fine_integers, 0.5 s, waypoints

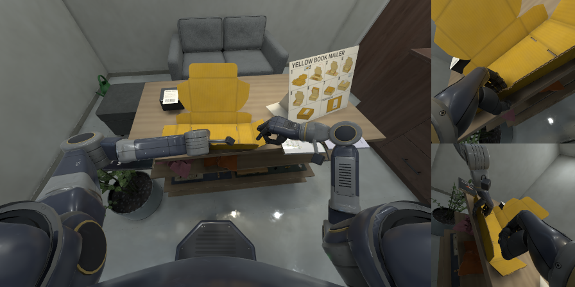R 435 -171 118, 23 41 -88, 43 77 47, 0, tips 25 48 84, 16 53 126, 6 44 79, -10 41 69, -23 38 64. L 465 41 17, 3 -1 -100, -100 -4 -3, 32, tips 15 -23 124, 21 -70 125, 4 -70 125, -13 -71 122, -28 -72 109. Base. Head 0 54. Camera 103 -1 553, 58 0 -81, 0 -100 0
43525,-17140,11762,7381,28424,7069,0,2517,4823,8436,1648,5324,12603,563,4408,7945,-1037,4073,6883,-2285,3844,6406,46482,4109,1662,-22502,21670,-471,3173,1453,-2323,12420,2122,-6978,12542,386,-7012,12526,-1277,-7058,12178,-2767,-7219,10946,0,0,0,-2,9510

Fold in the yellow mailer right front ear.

43628,-17033,7937,7384,28436,7067,0,2107,4369,8039,1778,4669,12409,663,4308,7445,-1046,4068,6662,-2185,3844,6006,45930,4150,438,-22634,21813,-102,3064,1470,-2405,12441,2083,-6546,12445,345,-7321,12710,-1274,-7035,12176,-2762,-7238,10946,-9,6,0,1,9506
